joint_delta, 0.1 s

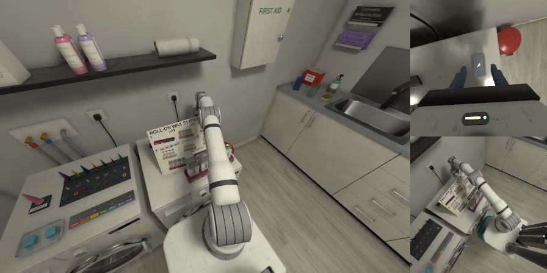R joints 20 73 38 1 60 -13, 802 -263 88, 15 -3 -99, -14 -99 1, 56. Torso joints 604. Base. Camera -4 113 787, 62 -32 -71, -46 -89 0

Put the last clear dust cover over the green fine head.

R501503501504495496500
